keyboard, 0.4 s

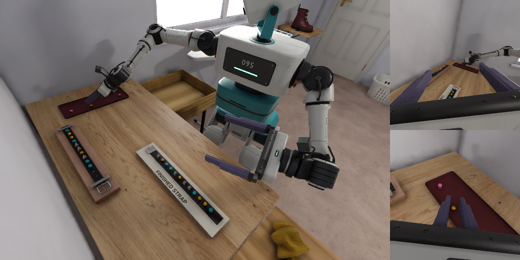R -509 638 871, -78 63 4, 4 0 100, 23. L 101 389 391, -88 7 46, 42 -33 85, 128. Base. Camera 692, 5 68 73, 100 -8 0

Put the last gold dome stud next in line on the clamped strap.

R> a1 f28 w2
